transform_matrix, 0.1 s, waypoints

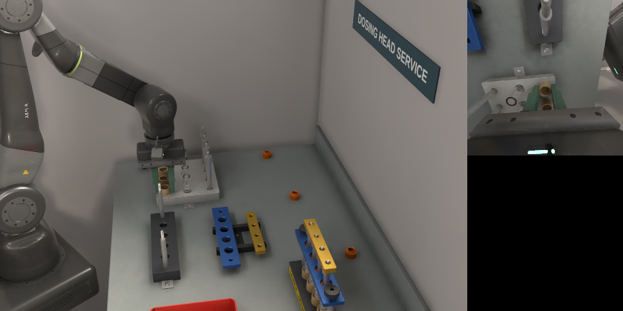R 384 -118 39, 0 0 -100, -83 56 0, 24. Camera -255 -1082 809, 58 64 -51, 73 -68 -2
matrix: -0.564 -0.826 0.000 0.384 -0.826 0.564 -0.002 -0.118 0.001 -0.001 -1.000 0.039; gripper: 0.024

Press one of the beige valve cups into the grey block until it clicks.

matrix: -0.571 -0.821 0.003 0.381 -0.821 0.571 -0.003 -0.121 0.001 -0.004 -1.000 0.072; gripper: 0.000
